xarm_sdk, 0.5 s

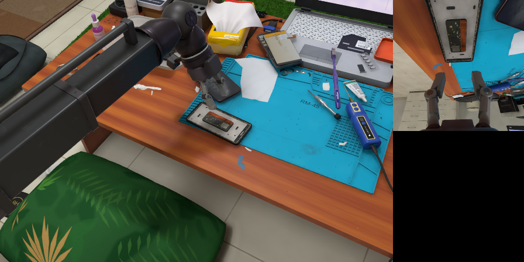R 829 -169 91, -4 -43 -90, 100 -7 0, 38. Camera 292 -500 717, 52 39 -76, 52 -85 -8
arm.set_servo_cartesian([829.1, -168.7, 90.9, -179.7, 25.5, 85.9])
arm.set_gripper_position(462)

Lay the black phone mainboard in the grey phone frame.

arm.set_servo_cartesian([829.1, -168.7, 108.8, -179.7, 24.7, 85.9])
